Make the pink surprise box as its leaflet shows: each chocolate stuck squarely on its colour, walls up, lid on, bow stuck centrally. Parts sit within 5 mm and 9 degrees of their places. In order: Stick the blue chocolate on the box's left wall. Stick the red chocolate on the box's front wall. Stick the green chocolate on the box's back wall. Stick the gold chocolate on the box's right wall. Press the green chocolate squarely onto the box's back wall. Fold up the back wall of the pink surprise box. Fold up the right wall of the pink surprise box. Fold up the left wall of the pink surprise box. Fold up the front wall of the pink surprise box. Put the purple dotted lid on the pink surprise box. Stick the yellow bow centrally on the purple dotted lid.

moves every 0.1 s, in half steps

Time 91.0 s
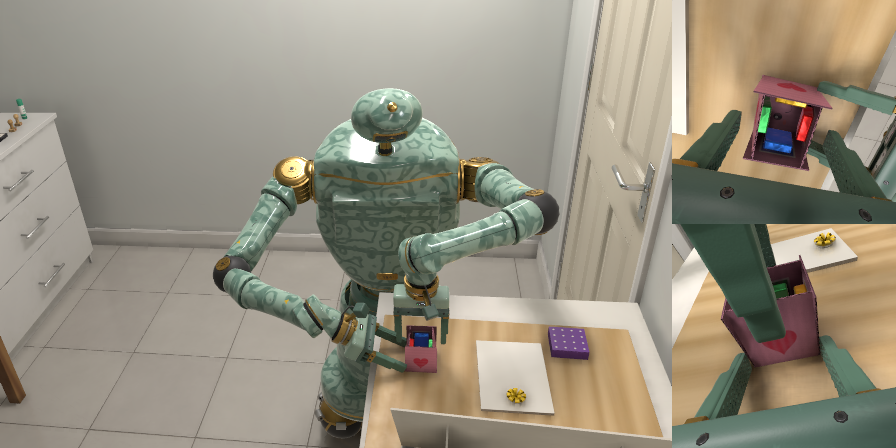C532 R522751505588546488486500401068e422731563 L529738505501600500401501515082e594682538

L500438500
L500438500
L500448500
L500468502
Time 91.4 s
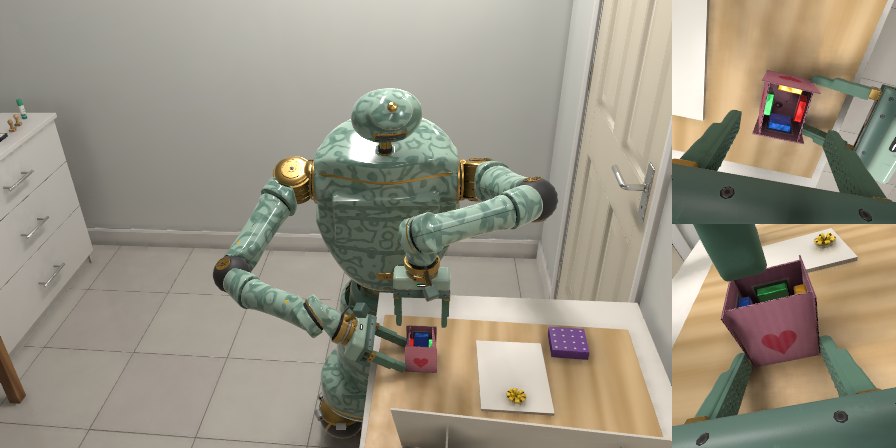C532 R522751505588546488486500401068e422731563 L529726505501600500401501515082e593675540

L500486502
hold
hold
L530504502
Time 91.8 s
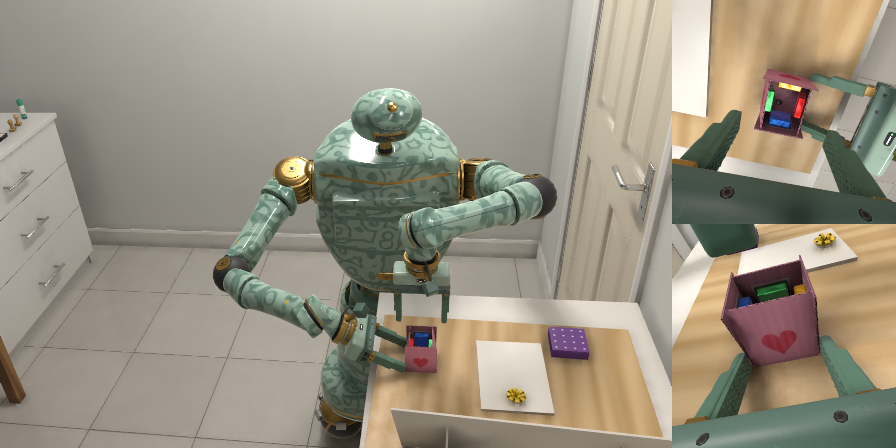C532 R522751505588546488486500401068e422731563 L529724506501600500401501515082e592674540

L564508505500500500517
L602512508
L621514512
L633516513
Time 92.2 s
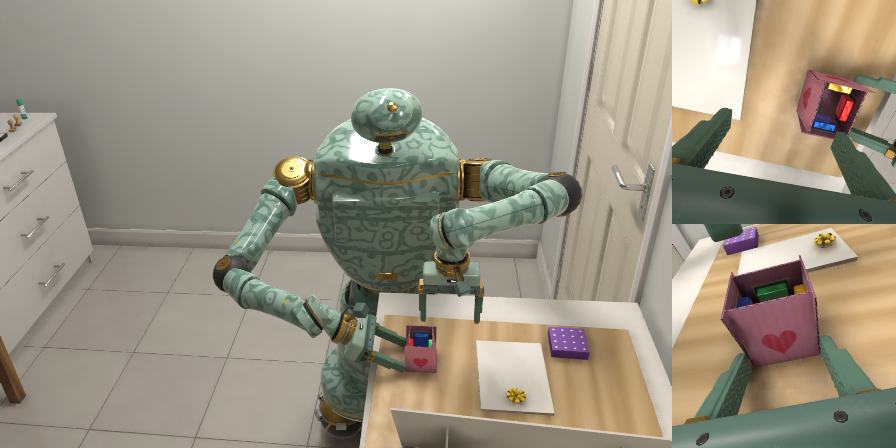C532 R522751505588547488486500401068e422731563 L548727507501600499401501515099e610676545

L635516513
L636516511
L636516511
L635518513502500498500
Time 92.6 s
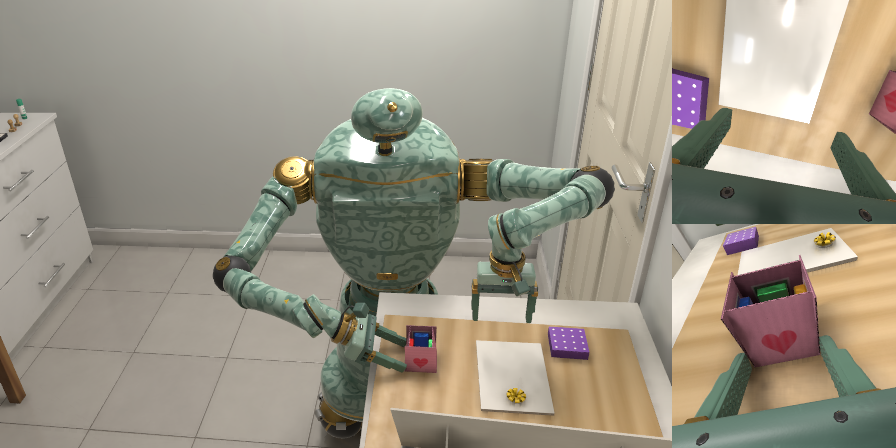C532 R522751505588547488486500401068e422731563 L575730509500600499401500515099e631680557

L635518513
L636518511
L630516510
L608512511
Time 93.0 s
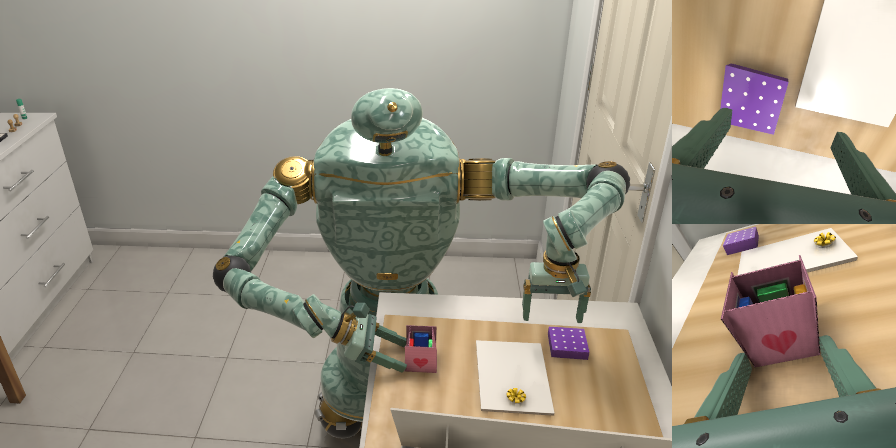C532 R522751505588547488486500401068e422731563 L603734512500600500401500515099e645685572

L580508508
L544506503
L516502501
hold
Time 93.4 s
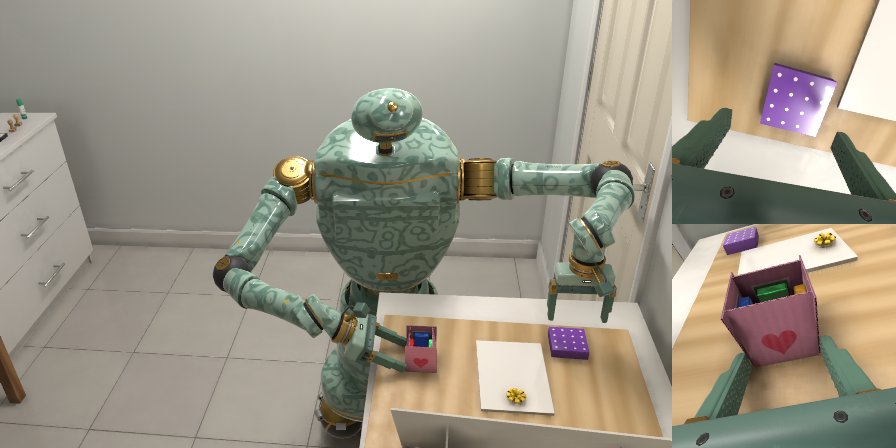C532 R522751505588547488486500401068e422731563 L614736513501600500401501515099e648688577

hold
hold
L492518495500502500500
L485538489500504500500
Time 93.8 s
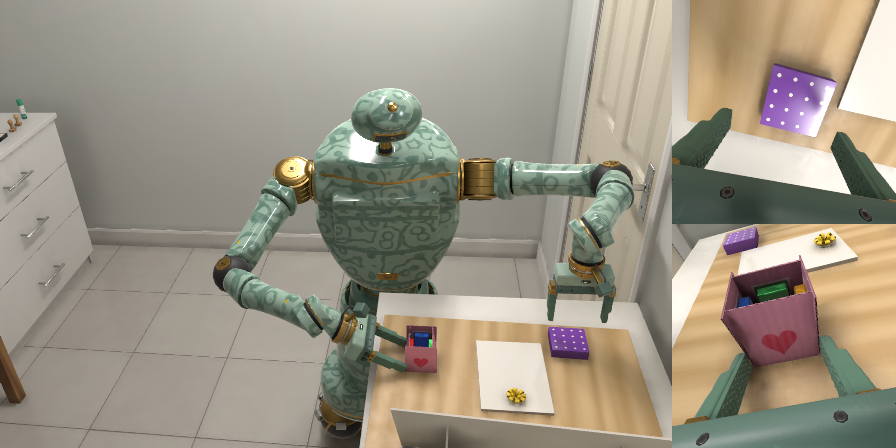C532 R522751505588547488486500401068e422731563 L613737513501600500401501515099e648688577

L483556489500504500500
L485560491500504500500e493508485
L492550495e495508490
L496530498
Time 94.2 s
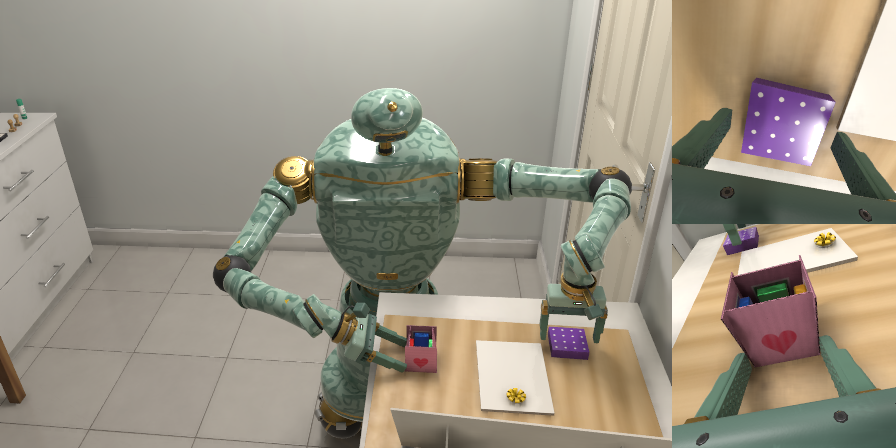C532 R522751505588547488487500401068e422731563 L610748511501600501402501518099e646690573

L500514500
hold
hold
hold
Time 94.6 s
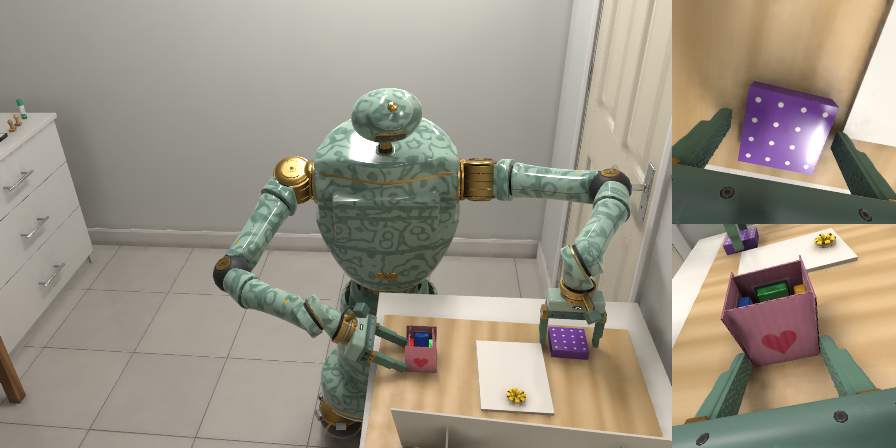C532 R522751505588547488486500401068e422731563 L610750510501600500402501518099e647691573

L500498502500500500470
hold
hold
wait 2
L500498500498500500494
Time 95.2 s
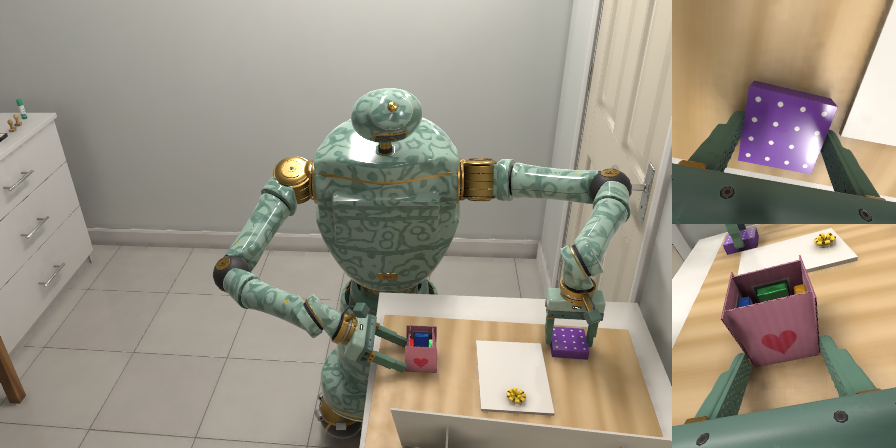C532 R522751505588547488486500401068e422731563 L610750511501600500402501518074e647691573

L500496500
L500492500
L496476502
L492454501
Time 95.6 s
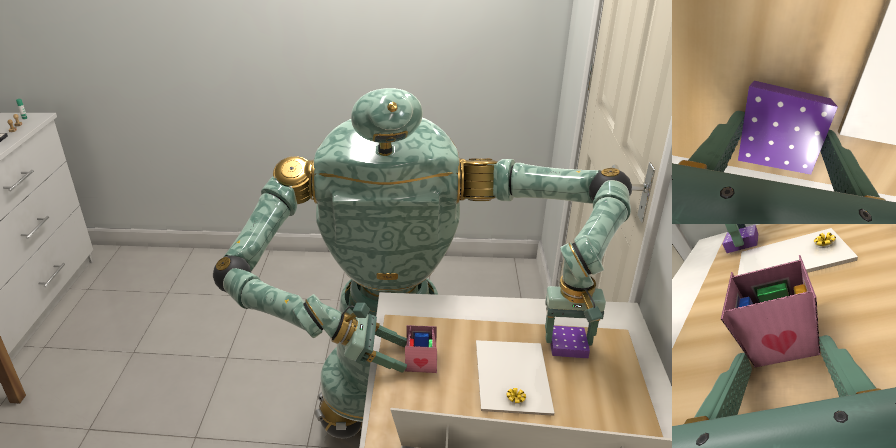C532 R522751505588547488486500401068e422731563 L610748510501600499402501518074e647690574

L468436499
L434428497
L406430495
L392438495
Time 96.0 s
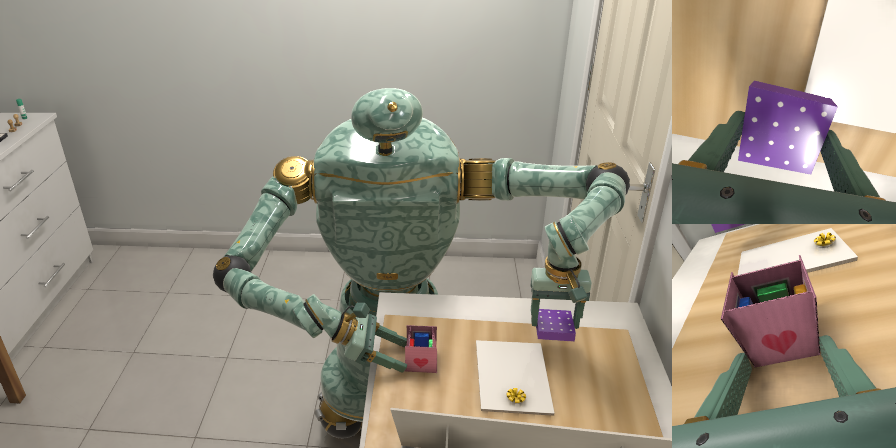C532 R522751505588547488486500401068e422731563 L598734510502600499402502518074e642684568

L386448495500498502500
L382454495
L380464495500498500500
L378474494500498500500
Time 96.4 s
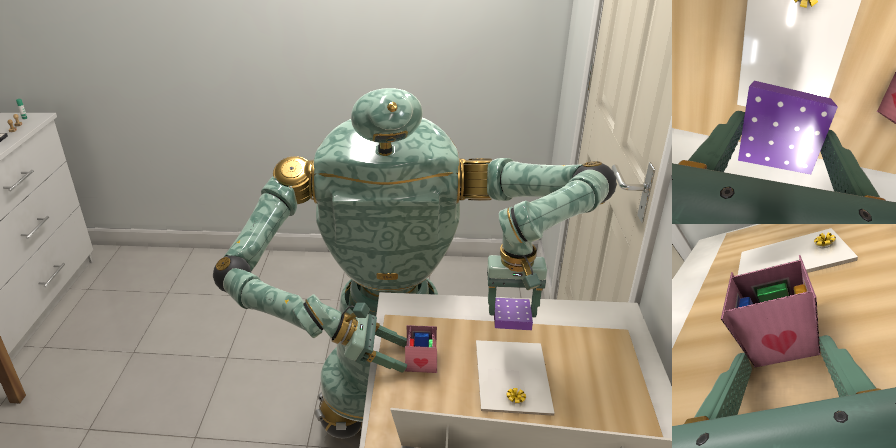C532 R522751505588546488486500401068e422731563 L577726508501600499401502517074e628677556

L376484494e414478451
L376496494500498502500
L376506494
L376512494498498502500
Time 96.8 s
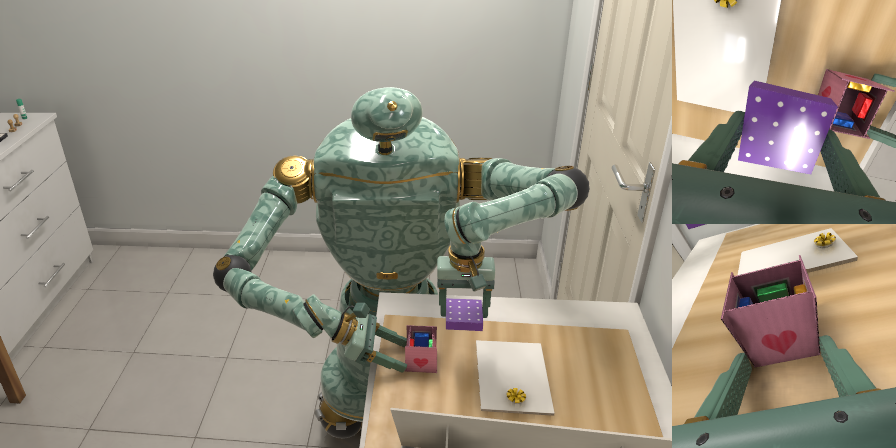C532 R522751505588547488486500401068e422731563 L548723507502600500401502515074e609674545

L390520495498498502500
L416526495
L448530496
L476528498
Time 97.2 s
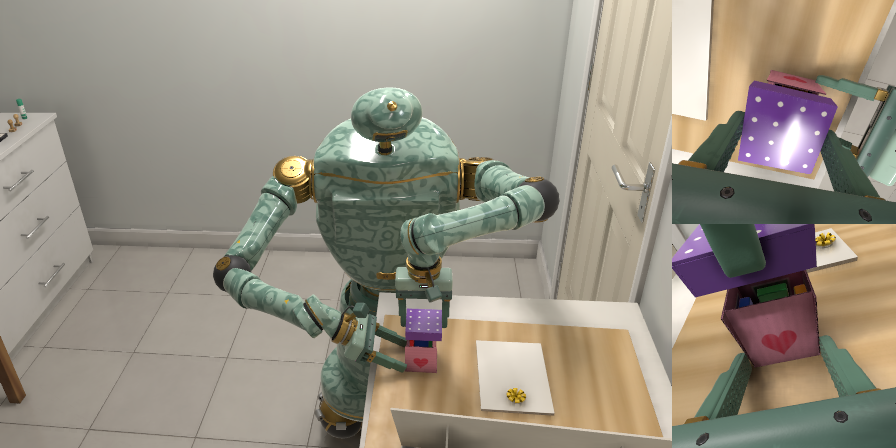C532 R522751505588546488486500401068e422731563 L530729505502600500401502514074e593676540

L496520500
hold
hold
L500498500
hold
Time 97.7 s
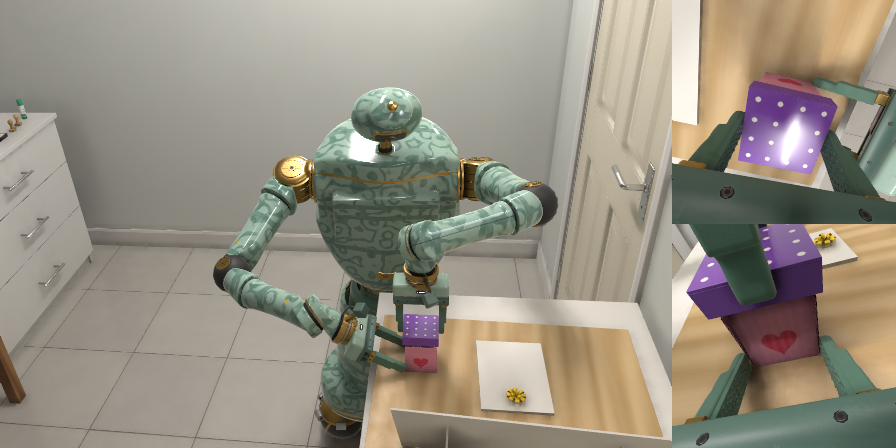C532 R522751505588546488486500401068e422731563 L529731505501600500401501514074e593678539

L500500500
L502502500500498500500
L502504500
L502508500
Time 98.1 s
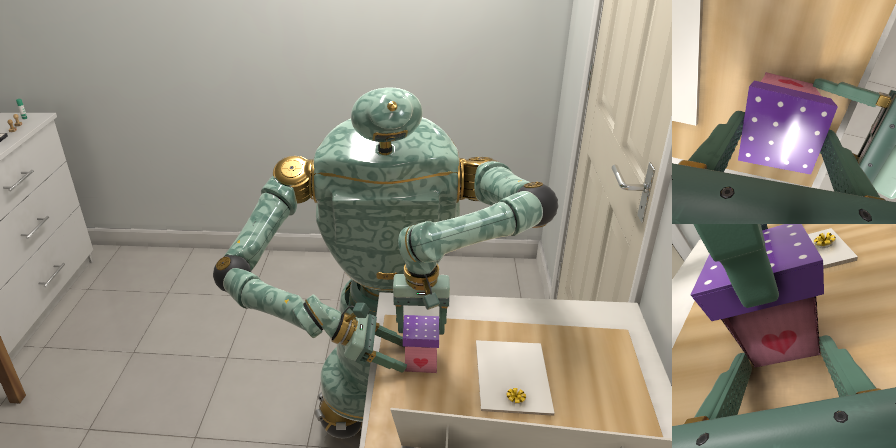C532 R522751505588546488486500401068e422731563 L529732505501600500401501513074e593678539

L502510500
L500512500
L500510500
L500510502
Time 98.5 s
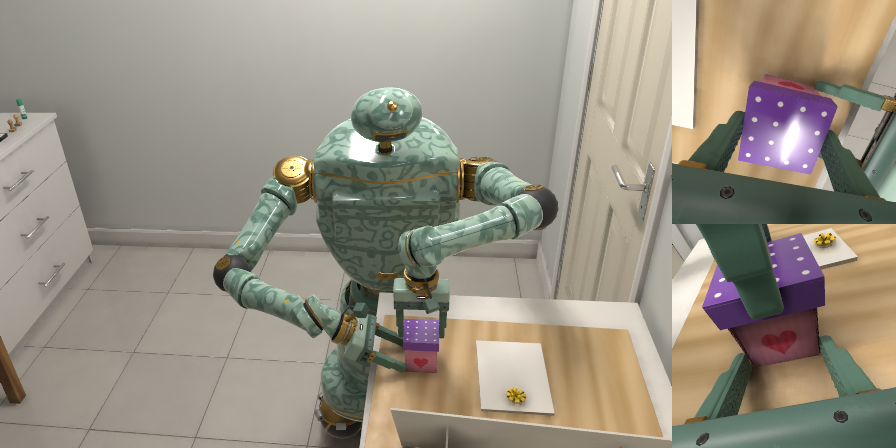C532 R522751505588546488486500401068e422731563 L529734505501600500401501513074e593680539

L500510502
L500510502
L500510500
L502508500
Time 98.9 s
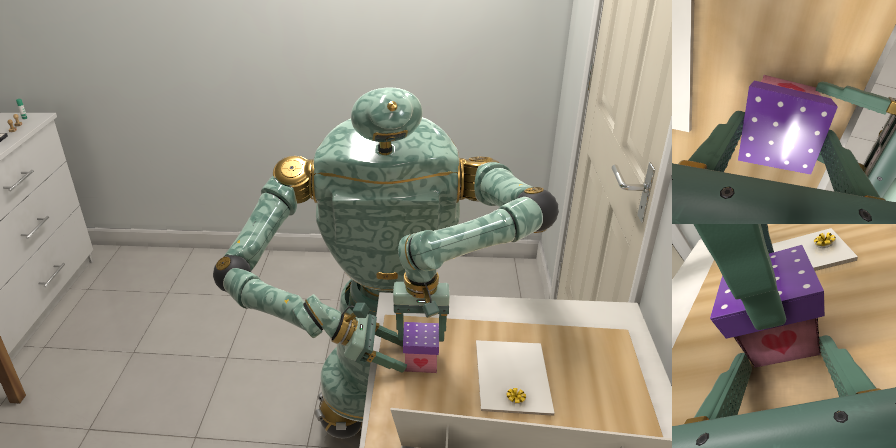C532 R522751505588546488486500401068e422731563 L529737505501600500401501513074e593681538

L502506500
L500504502
L500504502
hold
L500504502
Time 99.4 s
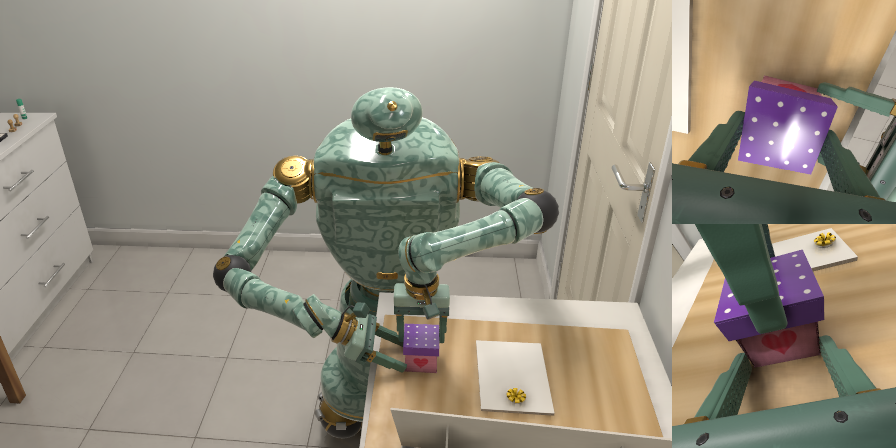C532 R522751505588547488486499401068e422731563 L529738505501600500401501513074e594682538

L500506500
L500498500
hold
hold
hold
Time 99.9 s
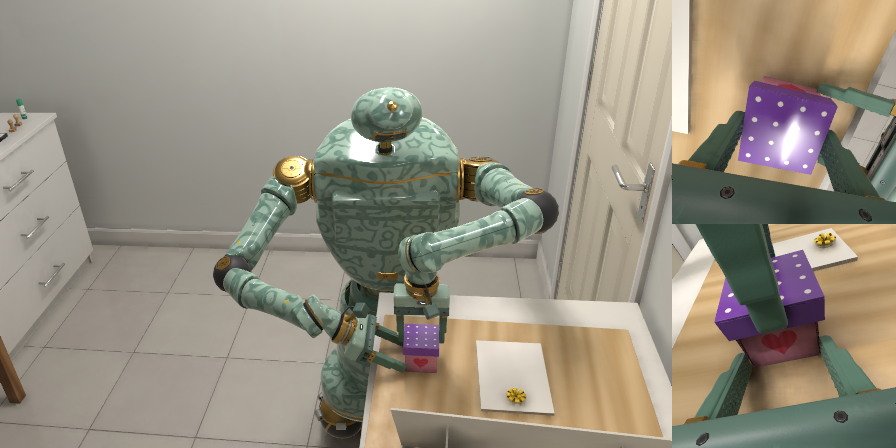C532 R522751505588546488486500401068e422731563 L529738505501600500401501513074e594682538

hold
L500500502
R500500500500500500525 L500500502500500500521
hold
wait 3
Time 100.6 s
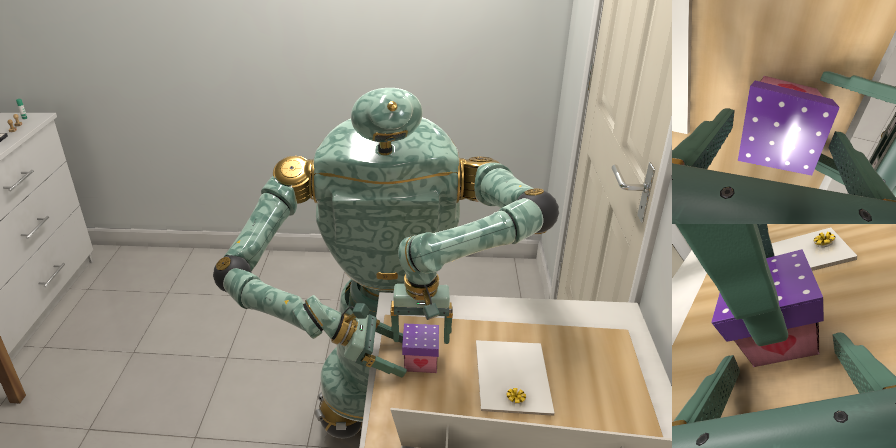C532 R522752505588547488486500401093e422731563 L529738505501600500401501513095e594682538

hold
R475482506500500504500 L502474498
R449464512501498512500 L511450493500500500466
R426440522504492530500 L538446477
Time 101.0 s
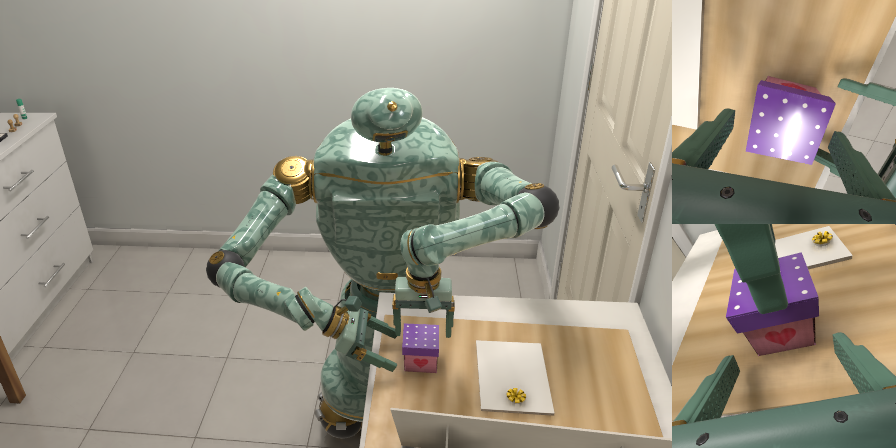C532 R517748506586550488487499401093e418727564 L530733504501600500401501513093e594679539

R417428534504482550500 L570464455
R418426552501462560500 L591488441500498500500
R420434568497442558500 L595506437
R425444580494428550500 L595514437
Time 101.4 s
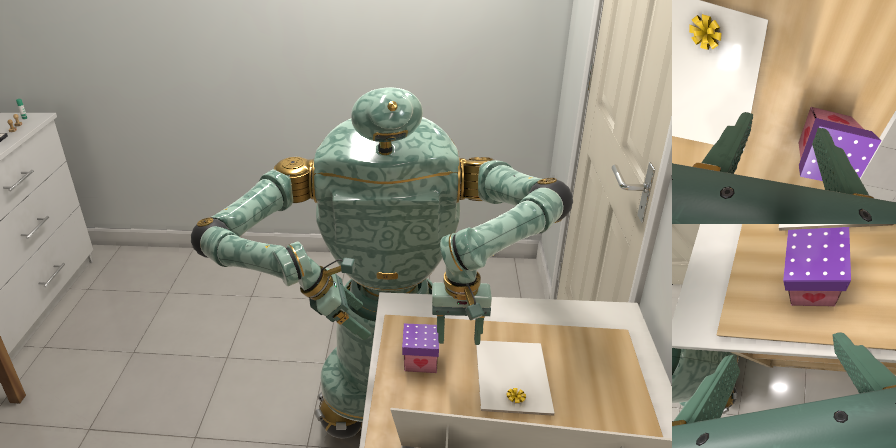C532 R498732517559580509518498402093e413704561 L549730492501600500401501513061e601678541

R431452583491422543500 L595514437
R433454585485420539500 L595514439
R433454587481420537500 L593514441500498498500
R433454587477420532500 L574512452
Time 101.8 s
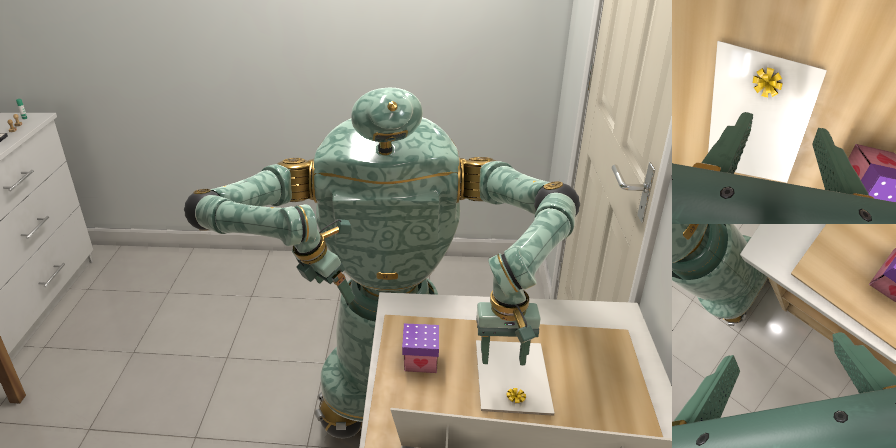C532 R483723534526594521568498427093e412686564 L569733479501600501401501512061e605680542

R433454587474420530500 L555508464
R433456587468420526500 L530504480
R435458585466422519500
R446464572473436514500
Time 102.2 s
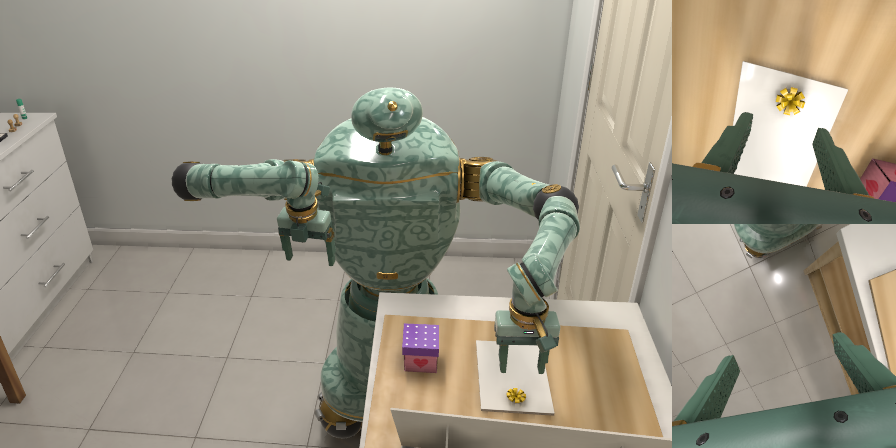C532 R470714550503600506597498474093e405673576 L574734476501600501401501512061e605682541

R460474553479452508500
R480486528490472505500
hold
R500498502
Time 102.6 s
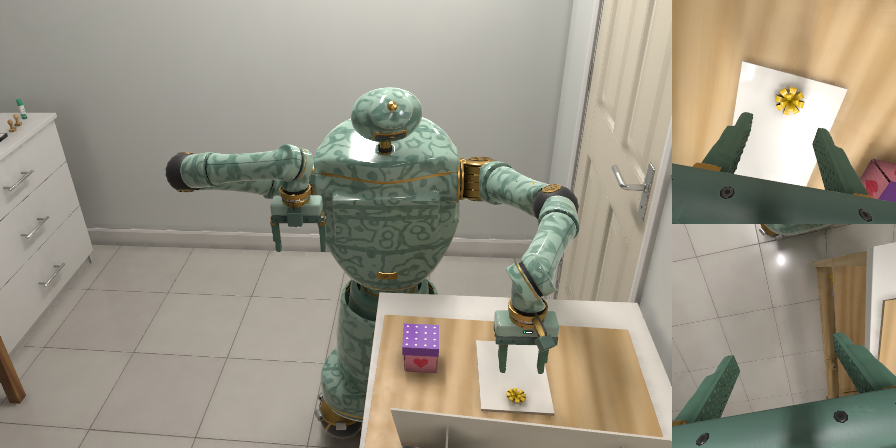C532 R466712555500600499600500490093e400671583 L574734476501600500401501512061e605682541

hold
L500502500
L496518496498502500500
L493538491498504500500
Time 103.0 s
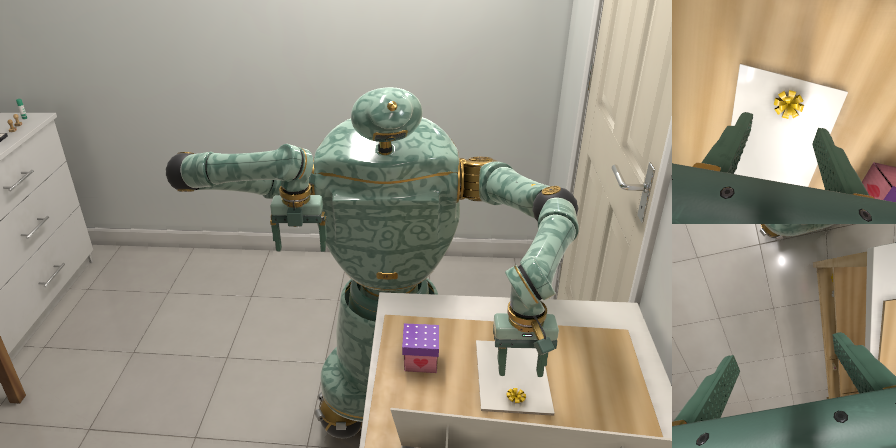C532 R466711555500600499600500490093e400671583 L574736475501600500401501512061e605683541

L493556491500504500500
L495562492500504500500
L496550496
L500530498
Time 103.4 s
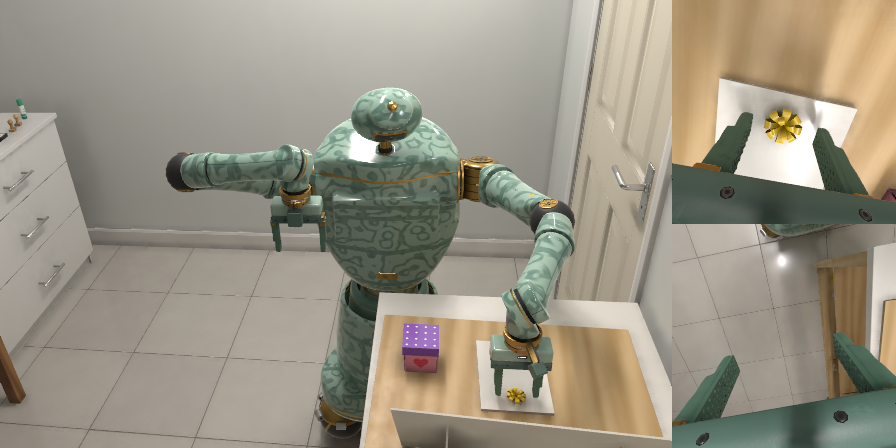C532 R466712555500600499600500490093e400671583 L572748473501600500401501515061e603689539

L500512502
hold
hold
L502498500
L502498500500500500467
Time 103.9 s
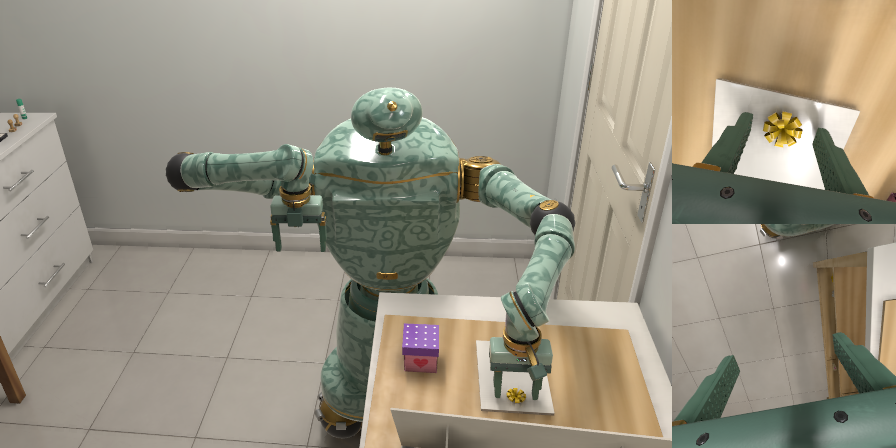C532 R466712555500600499600500490093e400671583 L572749473501600500401501515061e604690539

hold
hold
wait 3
L500496502500500500490
L500494502
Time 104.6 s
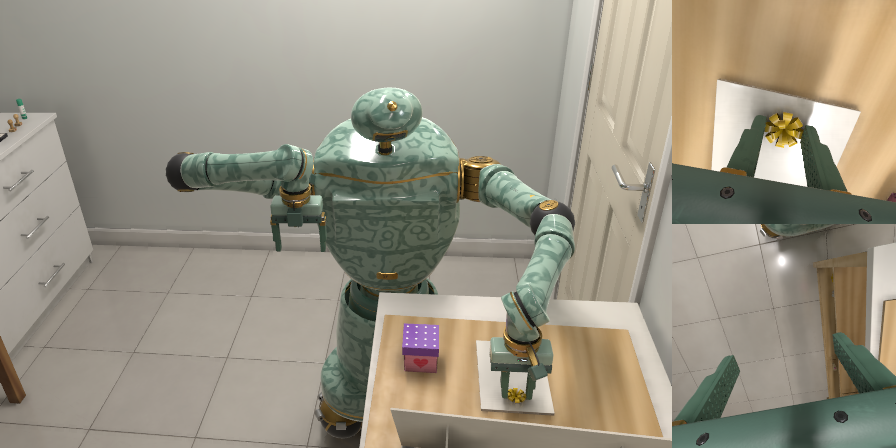C532 R466712555500600499600500490093e400671583 L572749473501600500401501515036e603690539

L500486502
L496466504
L487446511
L459436531
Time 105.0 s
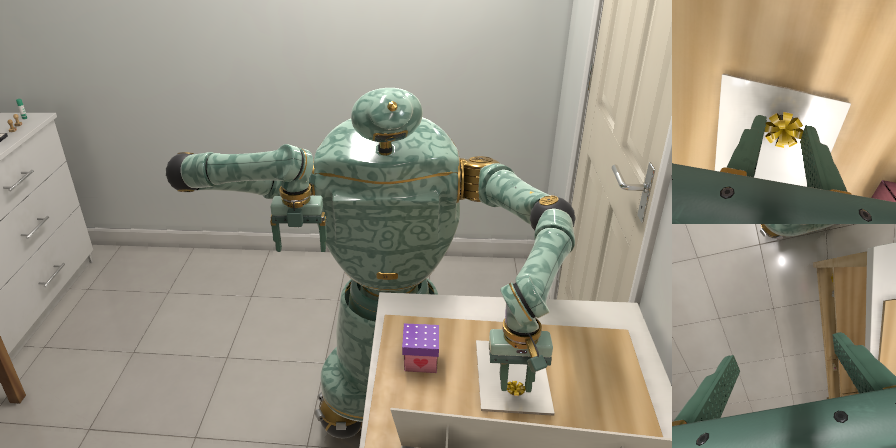C532 R466712555500600499600500490093e400671583 L571743474501600500401501515036e603686540

L434434551
L417440564
L410448569502498502500
L406454571
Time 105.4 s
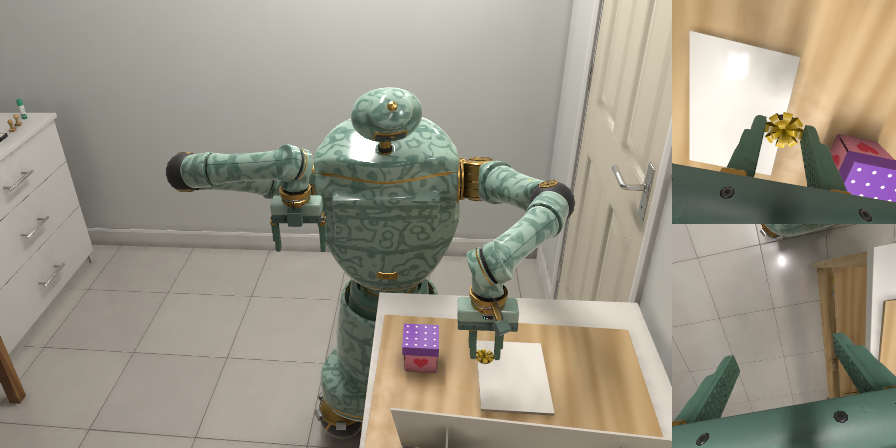C532 R466712555500600499600500490093e400671583 L558732484502600499401502515036e602678541

L406454571
L406452571
L410454569
L427464556
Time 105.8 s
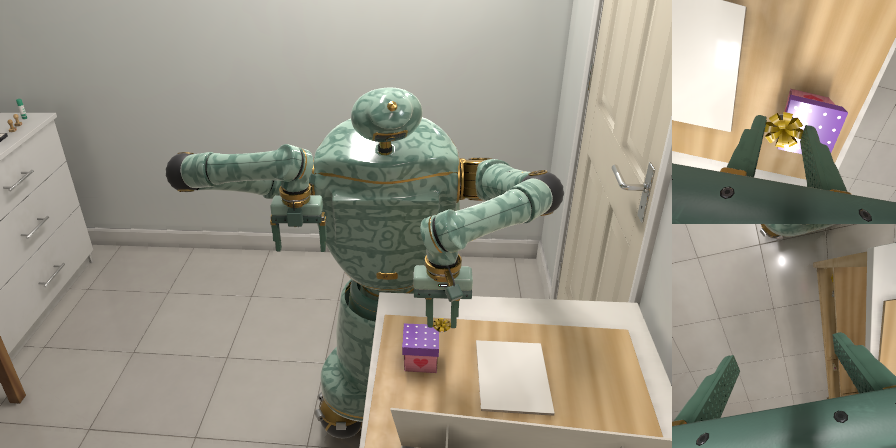C532 R466712555500600499600500490093e400671583 L538722498501600499401501514036e595672542

L449474540
L472486522
L489494509
hold
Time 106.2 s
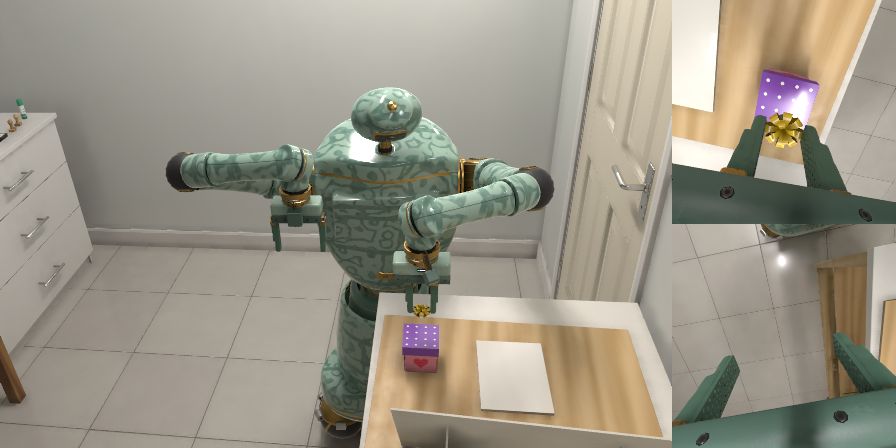C532 R466712555500600499600500490093e400671583 L529718505501600500401501514036e591670542

hold
L500518502
L500538502
L500554500
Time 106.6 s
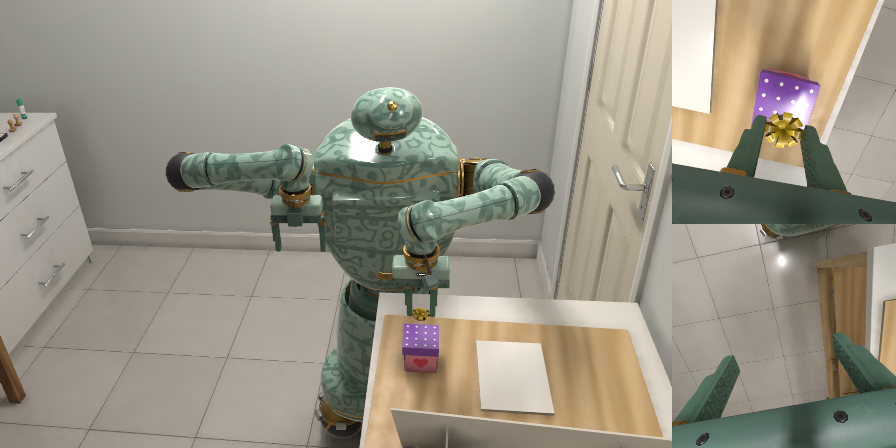C532 R466711555500600499600500490093e400671583 L529720505501600500401501514036e591672541

L500556500
L502546502
L502528502
L500510502
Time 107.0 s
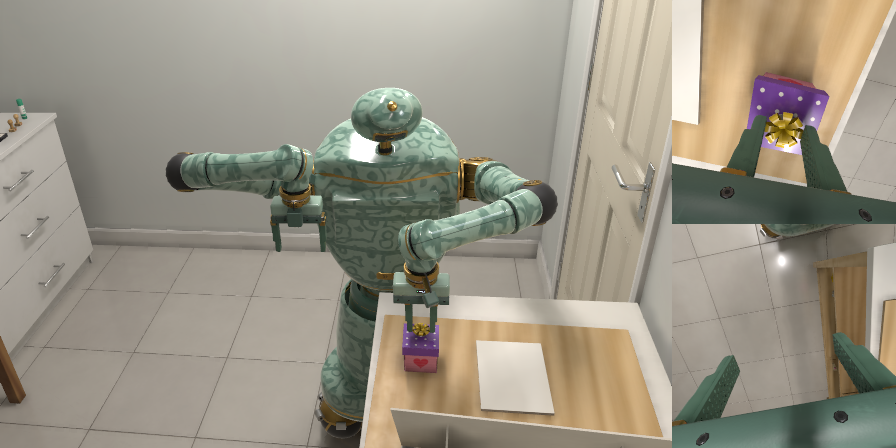C532 R466712555500600499600500490093e400671583 L529731505501600500401501514036e593678539

hold
hold
L500500500
hold
L500504500
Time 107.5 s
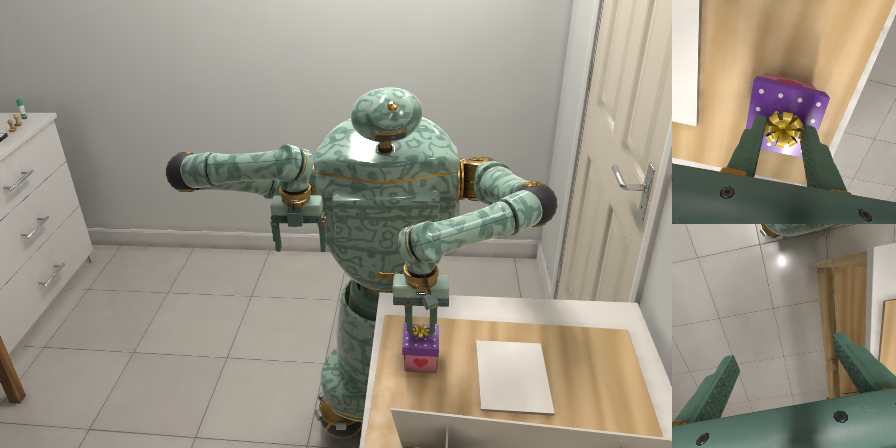C532 R466712555500600499600500490093e400671583 L529732505501600500401501514036e593678539

L500508500
L500508500
L500504502498500500512
L500504502
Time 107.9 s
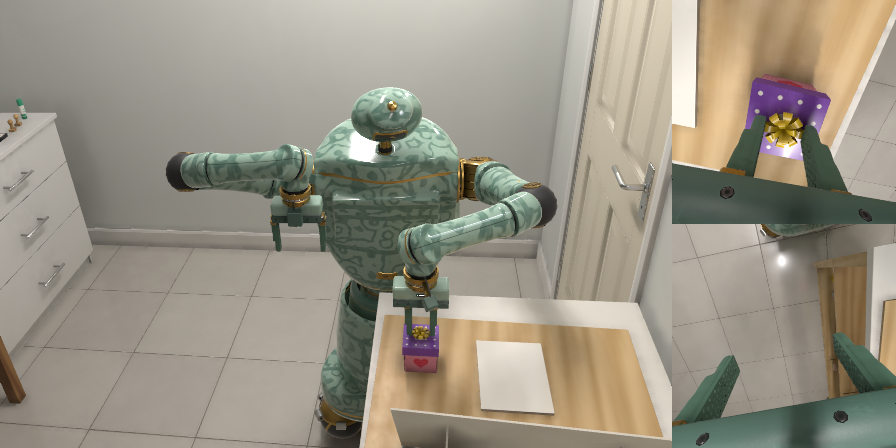C532 R466712555500600499600500490093e400671583 L529733505501600500401501514048e593679539

hold
L502498500
L502494502
L500482502
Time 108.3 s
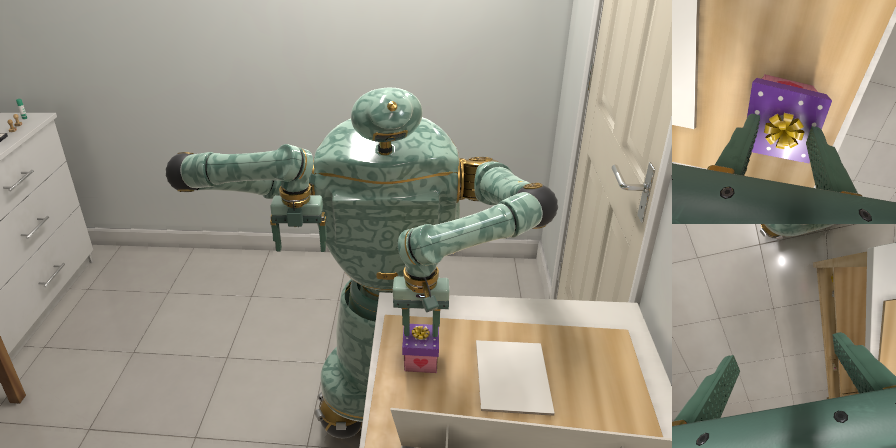C532 R466712555500600499600500490093e400671583 L529733505501600499401501514048e593679539

L500470500
L500472500
L500486502
hold
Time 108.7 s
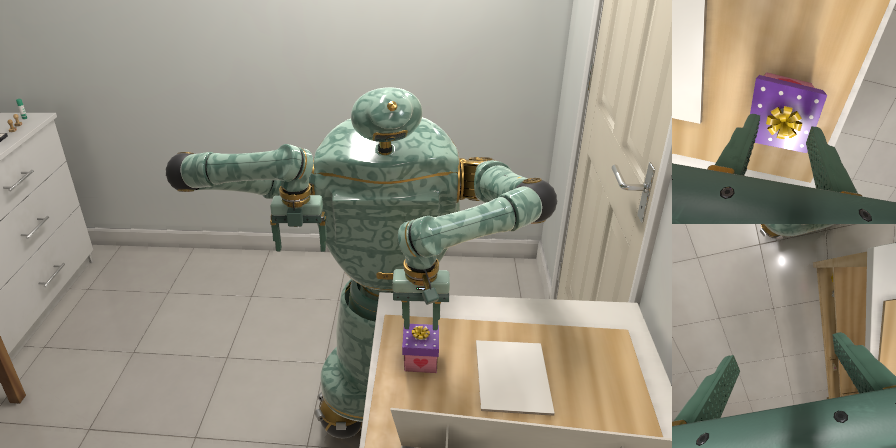C532 R466712555500600499600500490093e400671583 L529729505501600499401501514048e593676540

hold
L500498502500500500466
hold
hold
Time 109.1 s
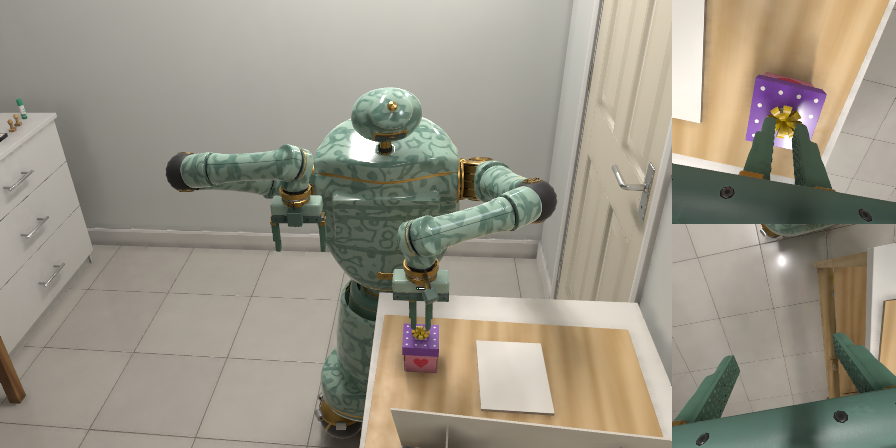C532 R466712555500600499600500490093e400671583 L529729505501600499401501514018e592676540

hold
L502500500
L502506500
L500514502
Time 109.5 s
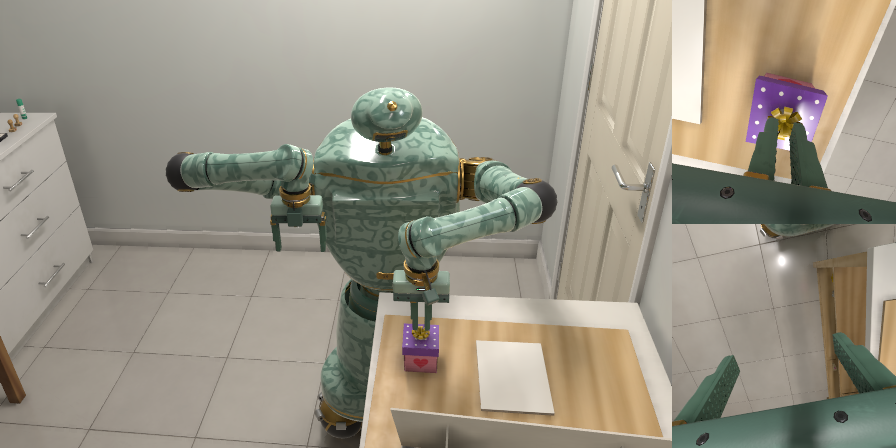C532 R466712555500600499600500490093e400671583 L529729505501600499401501514014e593676540

L500518502
L500514502
L500510500
R500500500
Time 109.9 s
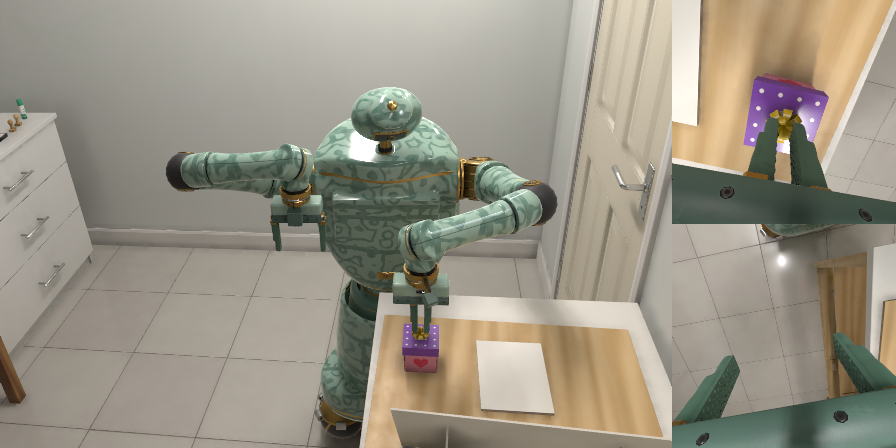C532 R466712556500600499600500490093e400671583 L529731505501600499401501514014e593678539

hold
hold
L502510500
L502512500
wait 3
L500500500
L500488502
L500474502
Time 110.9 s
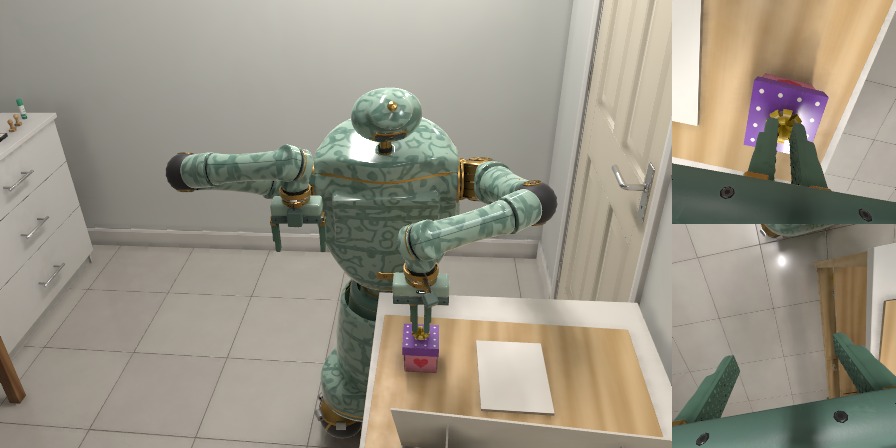C532 R466712555500600500600500490093e400671583 L529730505501600500401501514014e593677539

L502462502
L502460502
L500464500
L500478500
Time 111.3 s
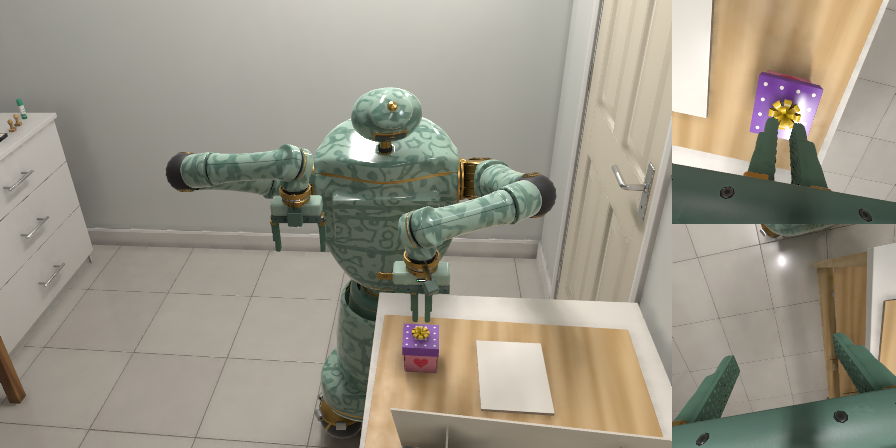C532 R466712555500600499600500490093e400671583 L529723505501600499401501514014e592673541

hold
hold
hold
L500484502500500500540
L500468502500500500540
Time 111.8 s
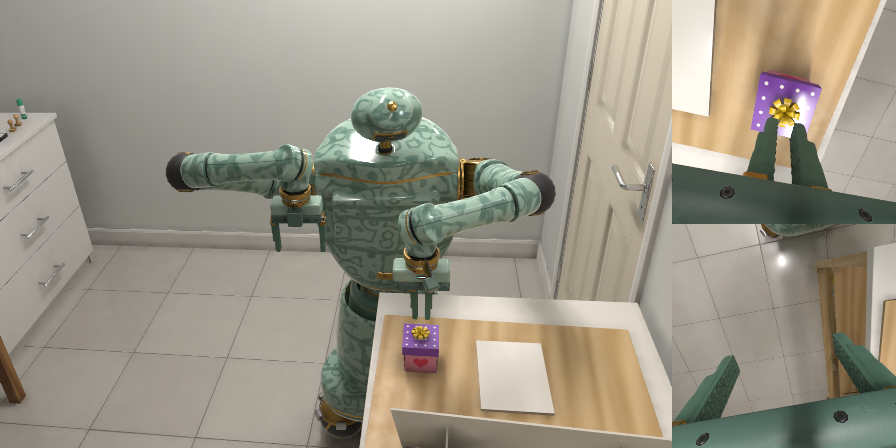C532 R466712555500600499600500490093e400671583 L529722505501600499401501514014e592672541

L500460502500500500540
L500466502500500500540
L500480500
L500492500
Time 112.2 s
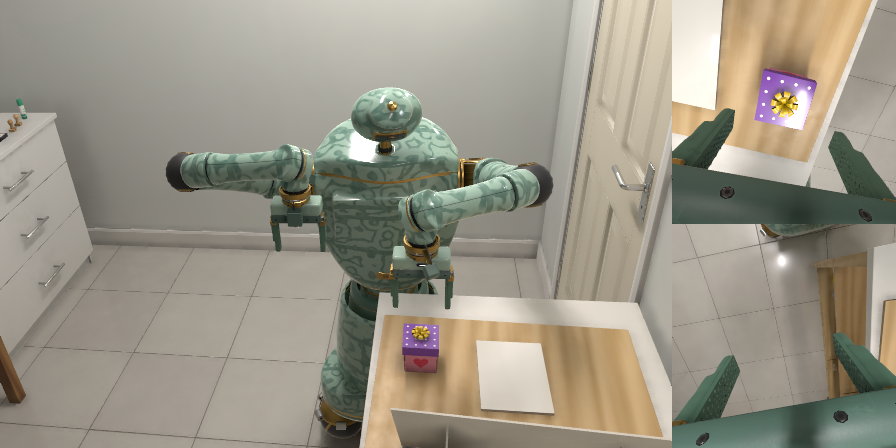C532 R466712555500600499600500490093e400671583 L529714505501600499401501514094e590668543

hold
hold
hold
hold
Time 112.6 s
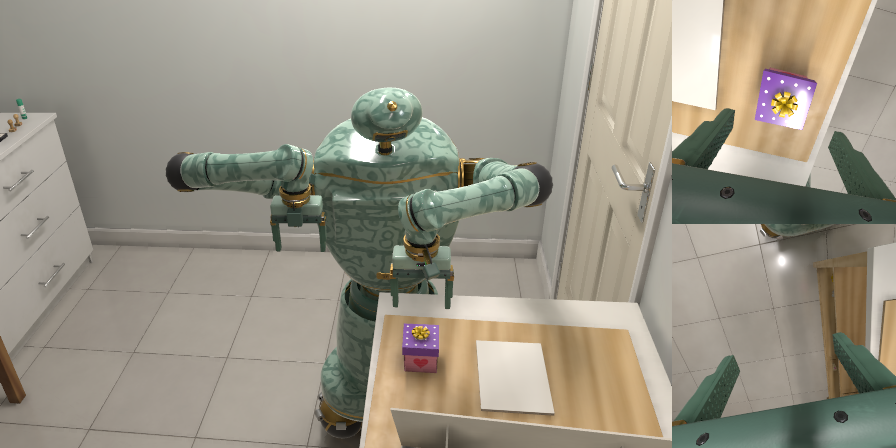C532 R466712555500600499600500490093e400671583 L529714505501600500401501514094e590668543

hold
hold
hold
hold
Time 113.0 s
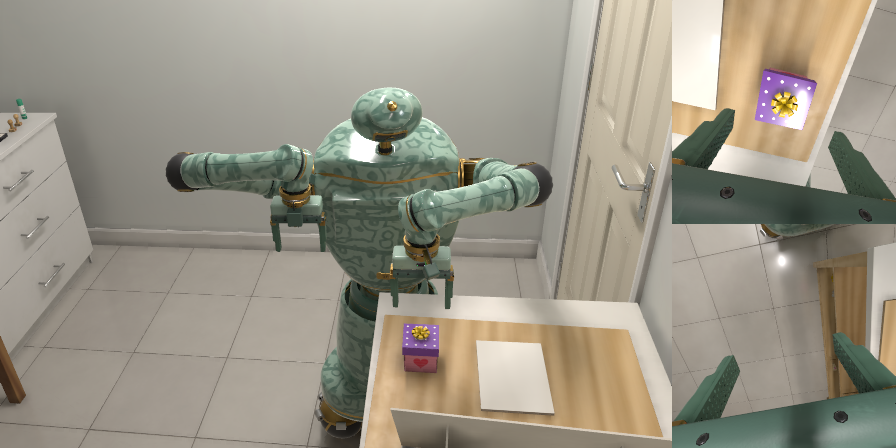C532 R466712555500600499600500490093e400671583 L529714505501600500401501514094e590668543

done
